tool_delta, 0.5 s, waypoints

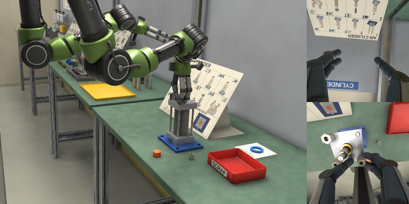R 109 372 1258, 0 100 0, 40 0 -92, 21, tips 0 -18 146, 12 21 148, -12 18 147. L 39 194 1549, 83 40 40, -43 -1 90, 80, tips 0 49 146, 12 -48 147, -12 -48 147. Base. Camera 569, 1 30 95, 100 -4 0

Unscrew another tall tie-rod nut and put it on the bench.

R502497501500500500497t500500499i500496498m500499500 L500501503500500500501t500500500i500500500m500500500 B501500500
